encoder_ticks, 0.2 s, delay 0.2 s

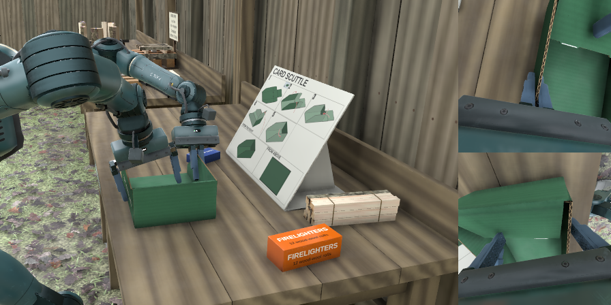R joints 114 19 -114 110 -83 55 -17, 419 9 67, 18 22 -96, -95 -22 -23, 110. L joints 100 41 -111 88 -58 53 -45, 529 125 42, 6 -51 -86, -98 -19 4, 2. Torso joints 260. Base. Camera 465 -937 474, 12 94 -33, 99 -12 3
3348,2266,751,3300,1100,2673,1859,110,3188,2518,781,3048,1391,2652,1536,2,260,0,0,2048

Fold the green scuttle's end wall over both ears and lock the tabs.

3343,2325,749,3338,1114,2673,1624,110,3189,2514,779,3045,1390,2655,1541,0,259,0,0,2048
